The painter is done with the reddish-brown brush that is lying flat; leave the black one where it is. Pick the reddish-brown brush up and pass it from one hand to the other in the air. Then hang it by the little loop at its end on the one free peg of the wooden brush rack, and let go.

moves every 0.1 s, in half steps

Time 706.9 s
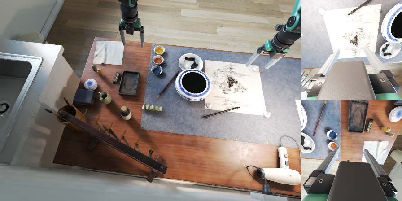C566 R478664399500600500401500512080e504560434 L627664368500600500401500512080e632558409

hold
B502499499
B508495497
B516489494
B524483490
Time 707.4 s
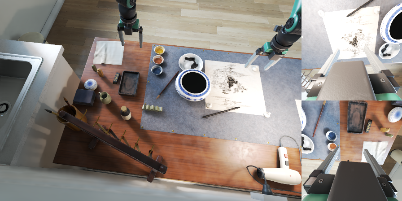C566 R475664398500600500401500513080e501560432 L624664365500600500401500513080e630558406

B531478487
B538473484
B545469482
B550465480
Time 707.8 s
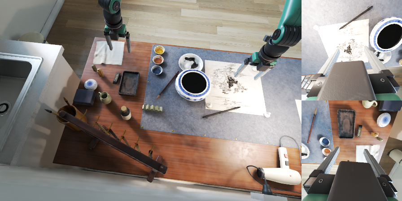C566 R460664389500600500402500517080e487560423 L607664350500600500401500517080e614558391

B554462478
B557460477
B559458476
B560458475
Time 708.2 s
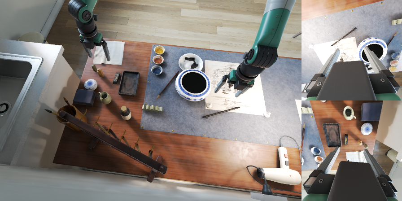C566 R435664377500600500403500524080e465560409 L580664329500600500403500523080e589558369

B560457475
B559458475
B557460477
B553463478
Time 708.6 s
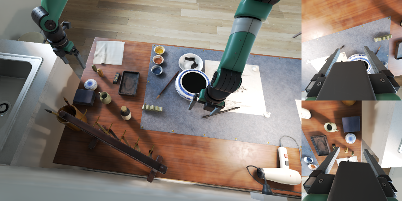C566 R408664367500600500405500530080e440560396 L549664308500600500405500530080e562558348

B549466480
B543469482
B538474485
B531479487
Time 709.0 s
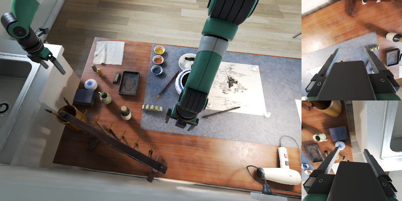C566 R387664360500600500406500535080e421560388 L525664294500600500406500535080e540558333

B523484490
B515489494
B507495497
hold
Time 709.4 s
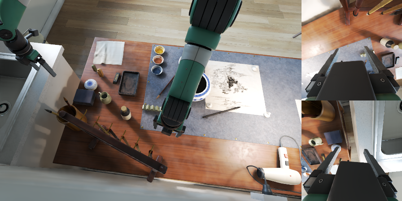C566 R379664358500600500407500537080e413560385 L515664289500600500407500537080e531558328

hold
hold
hold
R480498485493500509460 L491500477489500505460
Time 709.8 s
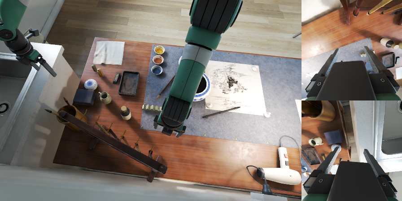C566 R379664358500600500407500537080e413560385 L516664289500600500407500537080e531558328

R462498469488500517460 L480500453481500508460
R449496459483500522460e522536517 L473500440474500511460e514552536
R458498464486496518469e524540519 L479506461481502508500e513554540
R475500477488494513500e520532515 L489518493487502504464e510544535
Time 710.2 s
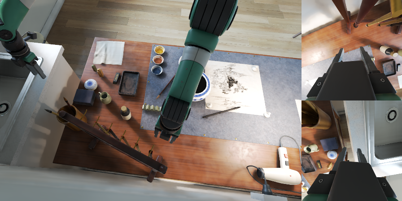C566 R373663352490599492407493537032e415563387 L512664282495599489407500537045e532564331

R488506480491486511500e522532515 L494540533496504499500e505546541
R499512480491480511500e530538520 L498562566500506498500e507556557
R505514476486472514500e545556530 L500580597500508498500e512574580
R509512473483464520500 L502586613500510498500
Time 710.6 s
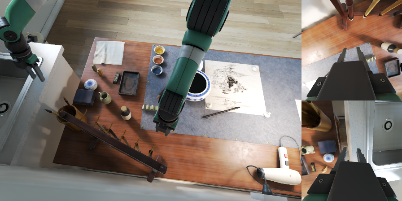C566 R372665349485598484404489526032e420569389 L511674292496599488409501540030e533572340

R514504471481458524500 L504584626498512498500
R519496474481456526500 L507576632498512500500
R527486475478454528500 L509566638498512500500
R535476480478452529500 L512558643500512502500
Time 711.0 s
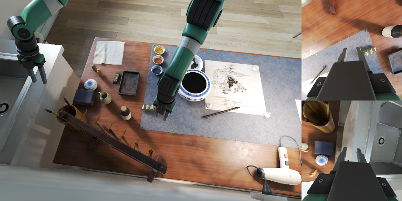C566 R375664345477592469403477504032e430580398 L512686313496599488411502546030e538585358

R541466481480450532500 L514548647502512500500
R544458483480448532500 L518540647504514501500
R548452484482448532500 L519532650504514501500
R550452488482452532500 L521526650506514501500
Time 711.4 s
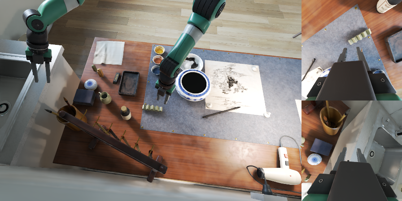C566 R383658342473584453411460480032e443588408 L515693337495599489415502553030e546591376

R546456490484458528500 L522522646508514503500
R537462493487466525500 L522516632510514503500
R527472493492476517500 L519512603508512503500
R517480496495484511500 L513508572508508501500
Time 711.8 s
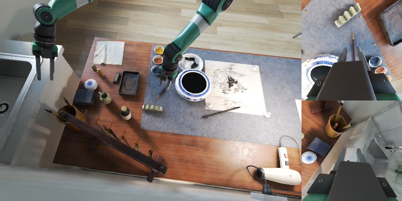C566 R389652341472577442422447468032e451591415 L518695358494600494419499559030e556592388

L507504541
hold
hold
hold
hold
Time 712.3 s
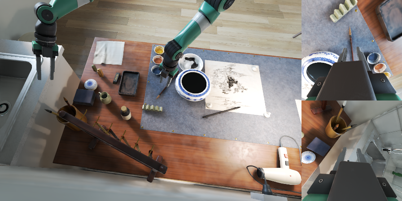C566 R389651341472576441423445466032e452591416 L519696361494600496420498560030e559592389

R502506500e500506500 L500506500e500506500
R502520500e500520500 L500520500e500520500
R502538500e500538500 L500538500e500538500
R500552500e500550500 L500552498e498550500
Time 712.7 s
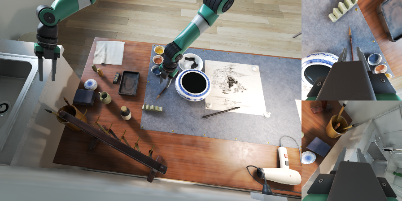C566 R390655341472576441423445466032e452593416 L519699361494600496420497560030e558594389

R500554500e500556500 L500554498e502556500
R500544500e500548500 L500544500e502548502
R500526500 L500526500
hold
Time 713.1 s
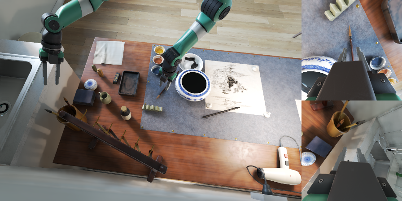C566 R390661341472576441423445466032e452601416 L519706361494600496420497560030e559602389

hold
hold
L500520502503500494500
L500536502505500491500
L500550502507500489500
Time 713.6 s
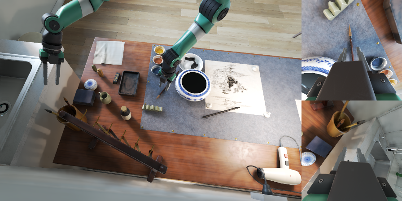C566 R390662341472576441423445466032e452602416 L519709361496600497420498560030e556603387

L502548502507502491500
L502540502
L502528502
hold
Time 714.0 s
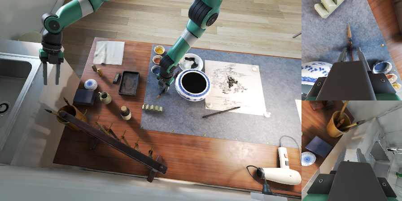C566 R390661341472576441423445466032e452602416 L519716362500600500420500560030e545602380

hold
L500502500
hold
hold
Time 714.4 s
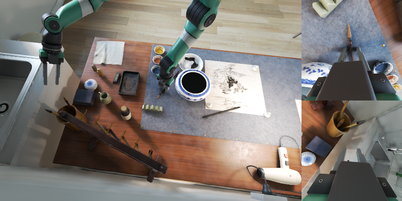C566 R390662341472576441423445466032e452602416 L519716362500600500420500560030e544601379

hold
L500500500500500500470
hold
hold
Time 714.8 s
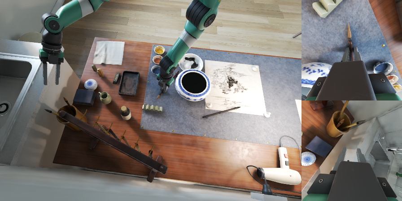C566 R390661341472576441423445466032e452602416 L519716362500600500420500560009e544601379

hold
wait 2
R502500498500498500500 L500498500
R506500499 L500494500498500500500
R517500496500496500500 L498484500498498504500
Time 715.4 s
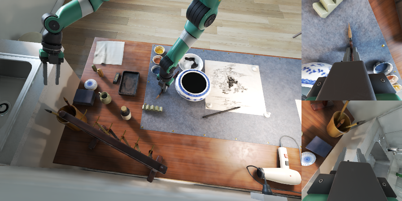C566 R390661341473576441424445466032e452602416 L519716362500600500420500560008e544602379

R529500496502494502500 L498468498495498505500
R545500492502490502500 L496448498494496513500
R562498490501486504500 L495426495491490521500
R576496487501484504500 L490402497492480531500
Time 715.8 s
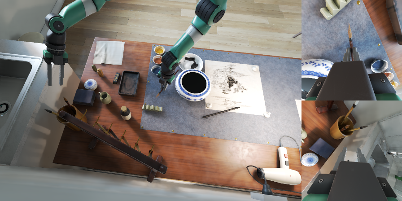C566 R396661340474576440426445462032e455602418 L518709361494600497419497558008e555603387

R587494485501482506500 L485382494493466541500
R593494486503480506500 L473368489496454550500
R595494486503478506500 L462362481499442554500
R595494486501476504500 L446370467505432555500
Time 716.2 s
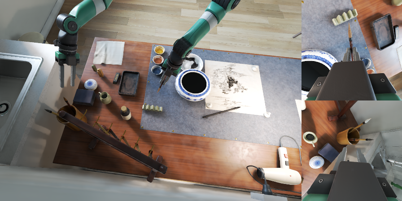C566 R410660338478576439432443454032e461603422 L515689360472595490411478540008e571599401

R595492486501476504500 L430388449509426554500
R597492486501476504500 L415412425514424552500
R597492486501476504500 L403436405514422548500
R597492486499476504500 L399458390515424544500
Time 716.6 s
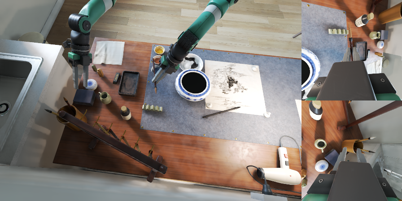C566 R426659335484576437441442445032e464603427 L503674350452585479413451500008e571599404

R595492486499476504500 L398472384515426540500
R594492488499476504500 L398480380515430538500
R590492489499476504500 L398484378515432538500
R582494492500478502500 L402488381516436536500
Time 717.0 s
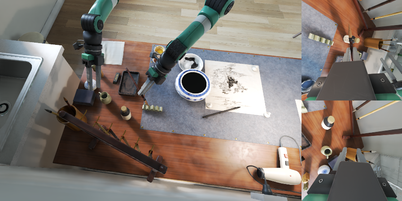C566 R441658334490576436450440437032e464602431 L486670330446576465433435463008e561602393

R567494492500480502500 L407488387516440536500
R551496494500486502500 L422488403514450530500
R535498496500490500500 L443490428511464524500
R522500499500494500500 L463494455506478515500
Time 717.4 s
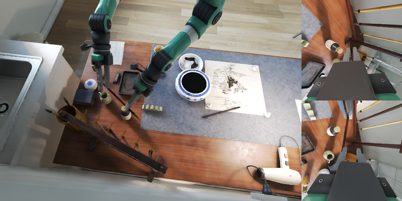C566 R451657333495576435457439433032e463602432 L473668314445570454460430441008e549602381

R512500500 L483498478503488508500
hold
hold
hold
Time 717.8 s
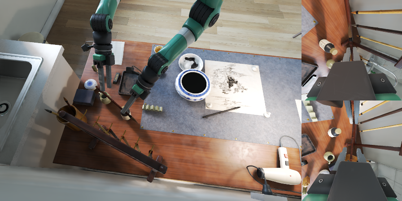C566 R452657333496576435458440433032e463602432 L471668311445568452466429439008e546602379

hold
R500520482
R500540466500502498500
R499548458
R499540462502502498500
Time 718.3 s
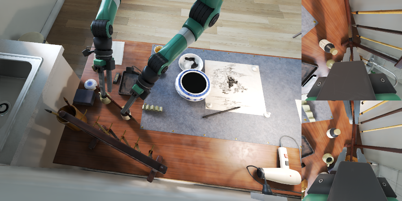C566 R452662328496576435457440433032e463603428 L471668311445568452466429439008e546602379

R499524478
hold
R500504498
hold
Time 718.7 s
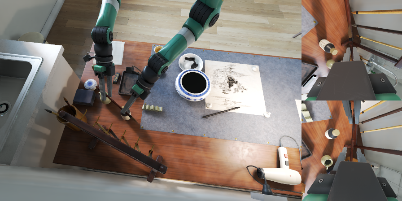C566 R452665326496576436456441432032e462603424 L471668311445568452466429439008e546602379

hold
R500500500500500500468
hold
hold
hold
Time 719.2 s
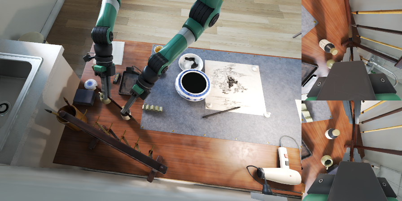C566 R452665326496576436456441432009e462603424 L471668311445568452466429439008e546602379

hold
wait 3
L500500500500500500524
hold
hold
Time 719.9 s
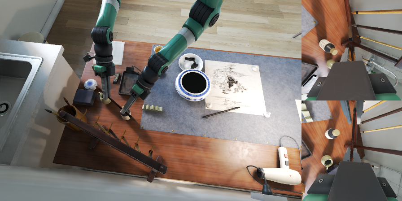C566 R452665326496576436456441432008e462603424 L471668311445568452465429439025e546602379

hold
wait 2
R500498498500496502500 L504496502
R499494494499492508500 L507490507
R498486486499480520500 L516480514
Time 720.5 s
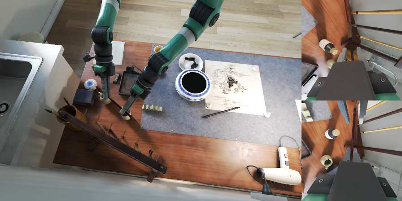C566 R452665325496576435458440432008e462603424 L471667311445568452465429439032e547602379

R495476477501466536500 L527468524
R494466469501452553500 L531462526
R493456463502444565500 L531464524
R491452459501438571500 L522474517
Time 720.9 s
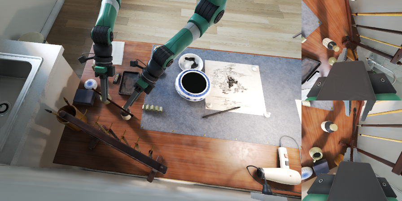C566 R451660321492575435490434425008e462603421 L476662315445568452465429439032e553603385

R491448457503436573500
R491448457503436573500 L503494504
R491448457505438575500
R491450457505438575500
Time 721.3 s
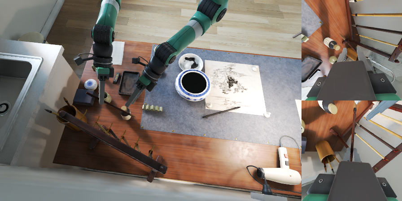C566 R450652314486572432543442431008e462602417 L477660316445568452465429439032e554603386

R493450457506438577500
R493454459507440575500
R495460463507446571500
R496470469507454559500
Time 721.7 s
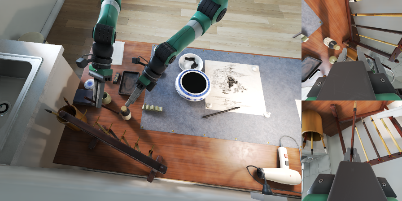C566 R449644307480566428582471450008e462602413 L477660316445568452465429439032e554603386

R497480477506466545500
R498488486504480529500
R499494492502490514500
hold
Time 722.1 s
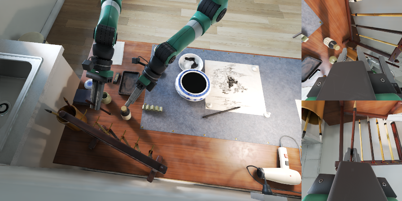C566 R448642304477564427593491463008e462601411 L477660316445568452465429439032e554603386

R500500500
hold
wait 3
R493500491
R484500482
